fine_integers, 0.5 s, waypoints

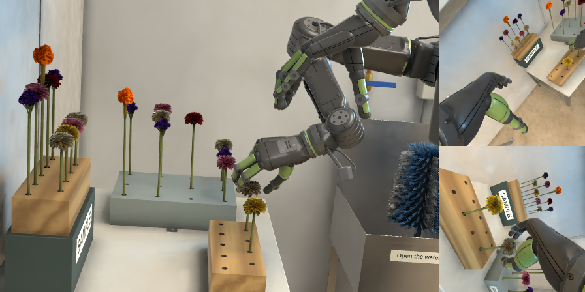R 509 -65 167, 30 -50 -81, 95 21 22, 52, tips 15 13 124, 24 80 126, 6 80 125, -9 41 65, -22 39 59. L 532 336 426, 0 0 -100, -87 50 0, 96, tips 15 12 123, 21 -106 124, 4 -106 125, -13 -107 122, -28 -104 102. Base. Camera 906 1318 631, -21 -94 -26, -98 20 8
50947,-6535,16748,16542,19298,-2618,5231,1518,1299,12447,2389,8039,12556,645,8021,12497,-947,4072,6524,-2167,3937,5900,53207,33605,42628,15757,-27172,1,9600,1508,1198,12309,2109,-10564,12424,397,-10618,12530,-1254,-10690,12154,-2814,-10437,10222,0,0,0

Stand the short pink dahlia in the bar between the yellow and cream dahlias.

49666,-5018,21313,17516,19431,-2529,5335,1525,1239,12446,2387,8089,12557,642,8069,12496,-949,4101,6518,-2156,3941,5939,53181,33644,42631,15761,-27178,-13,9600,1507,1198,12309,2109,-10564,12424,397,-10618,12530,-1254,-10690,12154,-2814,-10437,10222,26,16,-1
